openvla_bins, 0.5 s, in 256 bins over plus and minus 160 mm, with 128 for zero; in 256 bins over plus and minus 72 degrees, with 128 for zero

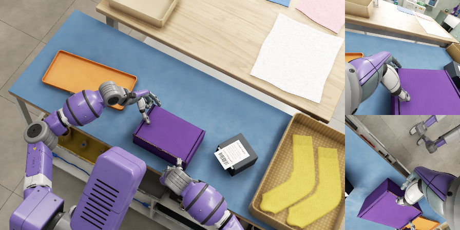R 13 183 1791, 12 -57 81, -41 72 57, 15, tips 16 25 125, 15 68 126, 7 43 74, -10 40 66. L -72 -11 1897, 54 72 45, -34 67 -66, 58, tips 8 3 124, 15 -97 125, 6 -44 74, -10 -40 66. Base. Camera 2560, 7 -45 -89

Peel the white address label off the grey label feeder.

208 136 149 130 155 152 40 128 128 128 128 128 128 128 128 128 128 128 128 138 110 101 140 126 154 155 133 129 128 128 128 128 128 128 128 128 128 128 128 128 128
